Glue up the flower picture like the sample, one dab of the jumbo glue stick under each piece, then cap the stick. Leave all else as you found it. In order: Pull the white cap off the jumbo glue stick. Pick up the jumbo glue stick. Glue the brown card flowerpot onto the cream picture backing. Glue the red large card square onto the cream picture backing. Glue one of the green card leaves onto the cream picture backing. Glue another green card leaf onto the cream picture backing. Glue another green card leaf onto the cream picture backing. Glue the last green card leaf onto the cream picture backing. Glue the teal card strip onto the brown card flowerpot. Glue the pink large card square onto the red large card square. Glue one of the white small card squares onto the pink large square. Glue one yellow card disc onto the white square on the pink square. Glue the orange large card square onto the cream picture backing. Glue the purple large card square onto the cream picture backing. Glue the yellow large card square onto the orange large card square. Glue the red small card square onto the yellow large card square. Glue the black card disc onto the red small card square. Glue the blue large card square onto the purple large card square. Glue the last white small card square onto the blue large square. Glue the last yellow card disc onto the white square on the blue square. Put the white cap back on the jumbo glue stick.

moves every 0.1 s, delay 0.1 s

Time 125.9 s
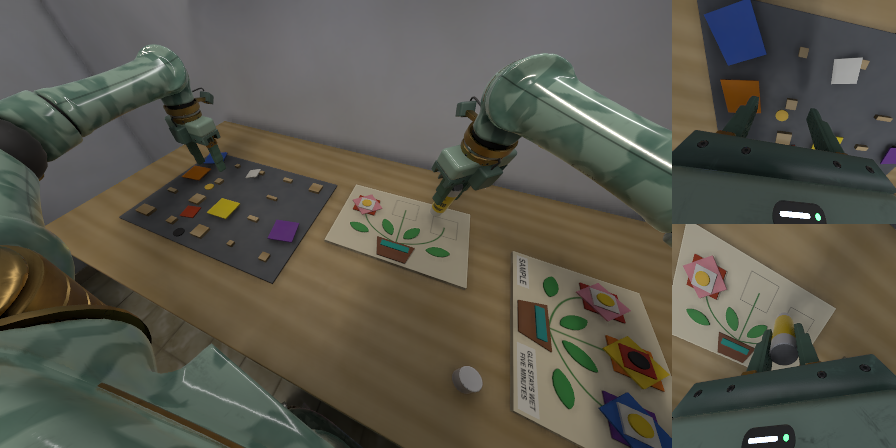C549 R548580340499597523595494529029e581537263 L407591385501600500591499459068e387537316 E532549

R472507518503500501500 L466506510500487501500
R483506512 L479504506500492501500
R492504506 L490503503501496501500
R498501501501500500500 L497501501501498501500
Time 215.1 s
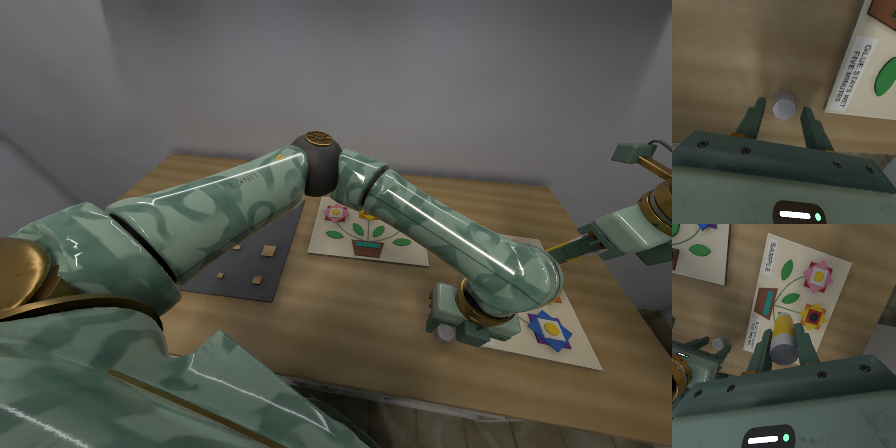C549 R590579302499597526595494529029e619532221 L547616282500600499595500469050e489549323 E532549

L500508499
L499502499
hold
L499499500500500500460
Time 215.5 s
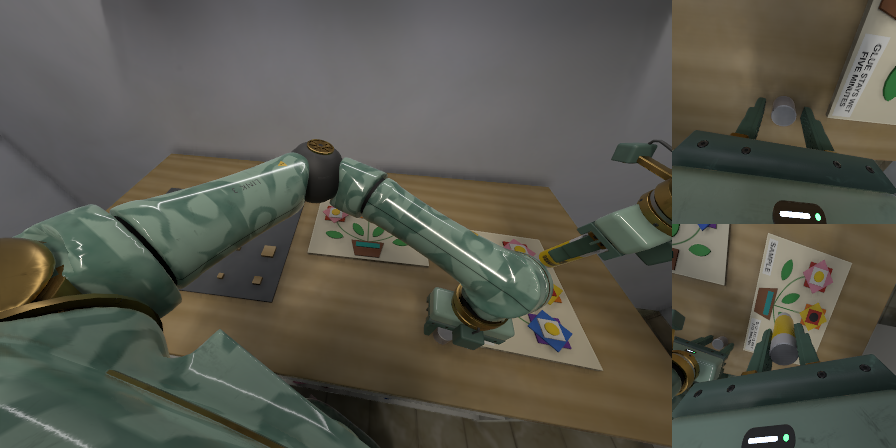C549 R590579302499597526595494529029e619532221 L547618282500600500595500469050e489551323 E532549

L500499500500500500460
L500499500500500500460
L500499499500500500490
L499500499500500500490
L499500500500500500490
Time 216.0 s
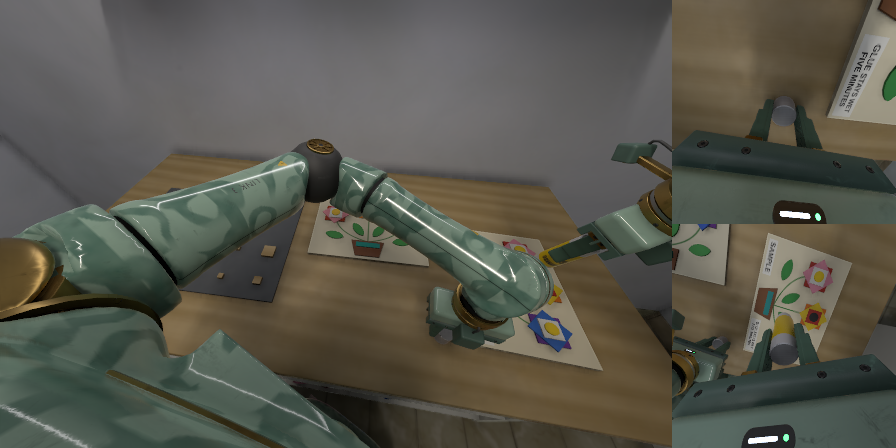C549 R590579302499597526595494529029e619532221 L547618282500600499595500469030e489551323 E532549

hold
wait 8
L500493499
L499485499500500499500
L498474501497499497500e490490509
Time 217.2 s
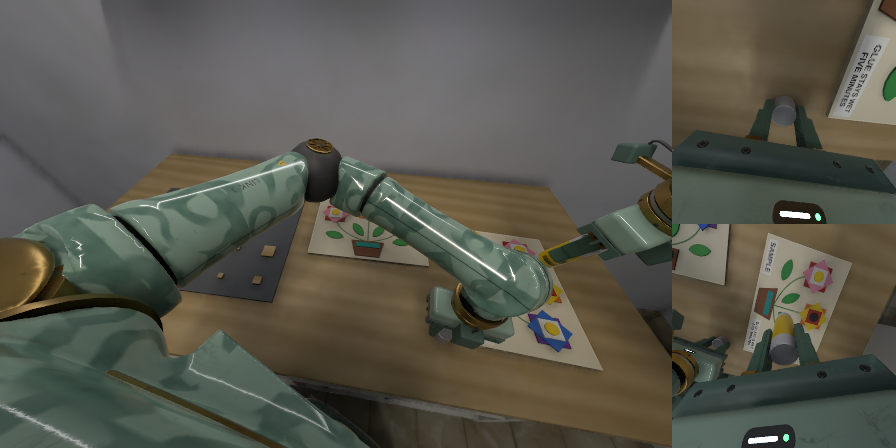C549 R590579302499597526595494529029e619532221 L547616282500600499595500469030e488548324 E532549

R499499499 L497468504493497494500
R497499499501500502500 L495473506490496491500
R494498499502499505500 L495481508488496489500
R490498499504499509500 L495486508487496488500
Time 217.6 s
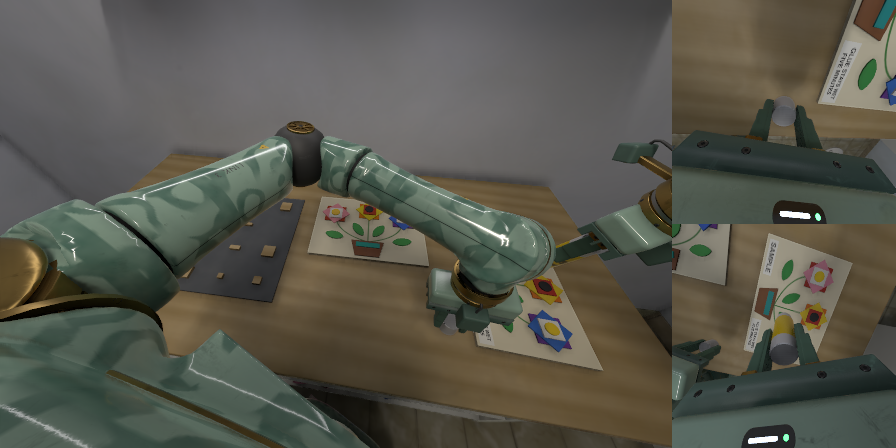C549 R589578302497596527596495529029e619532220 L546604284511599489596487474030e477548331 E532549

R485498499505499513500 L494486509487495487500
R482497498506499516500 L494486509487495487500
R481496498507498517500 L494486509486496488500
R481496498508498517500 L495486509487496488500
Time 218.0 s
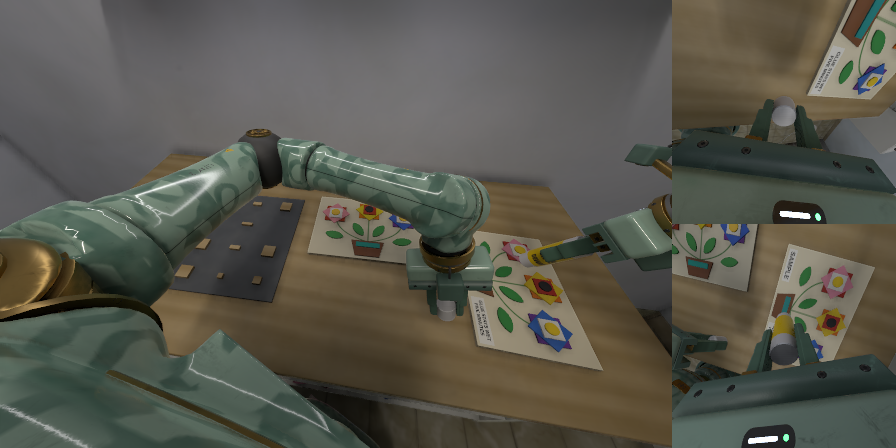C549 R583577302477591534594512531029e621537215 L544598288530591471593465485030e460555335 E532549

R481496498507499517500 L495485509487495488500
R482496498507499517500 L494485509487495488500
R482496498507498518500 L494485510487495488500
R482495497507498518500 L494485510487496488500
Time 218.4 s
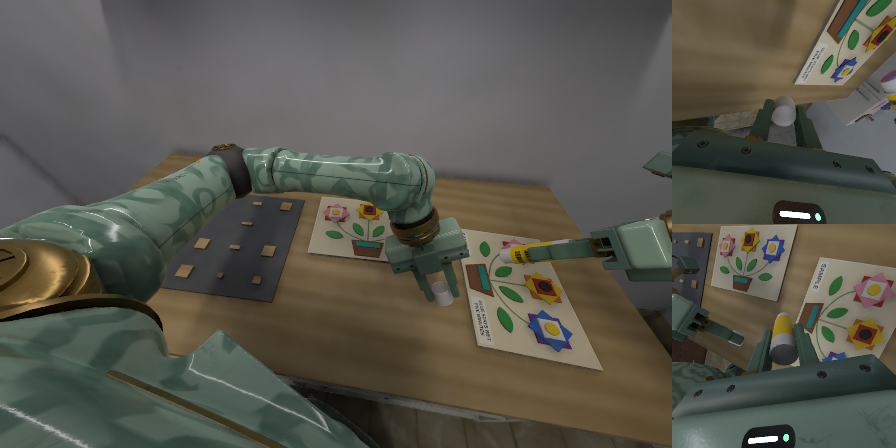C549 R575576301455578543588531535029e622544209 L541592293547577457585448500030e445562335 E532549

R482495497507499517500 L494484510487496487500
R482495497507499517500 L494484510487495487500
R482495497507498517500 L494484510486495488500
R482495498508498517500 L494484510487496488500
